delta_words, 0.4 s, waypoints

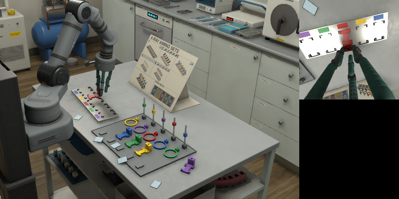R -223 881 1757, -14 99 9, -86 -16 49, 30. Base. Camera 951, 1 47 88, 100 -2 0

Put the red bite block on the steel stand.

R down 8 tipaway 0 close 9 B500500500
